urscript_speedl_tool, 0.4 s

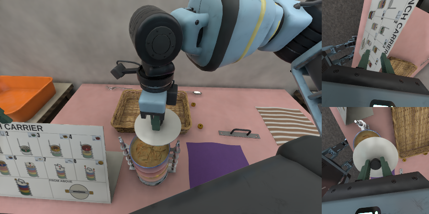R -10 271 212, 0 100 0, 12 0 99, 29. L -375 238 169, 0 100 0, -7 0 100, 32. Base. Head -18 46. Camera 1369, 0 72 70, 100 0 0

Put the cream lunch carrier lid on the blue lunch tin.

speedl(in_tool([0.020, -0.025, 0.018, 0.00, 0.00, -0.04]), a=5) # right
rq_move(202) # right
speedl(in_tool([0.000, 0.000, 0.000, 0.00, 0.00, 0.00]), a=5) # left
rq_move(180) # left
set_base([0.000, 0.000, 0.000])
set_head([0.00, 0.00])
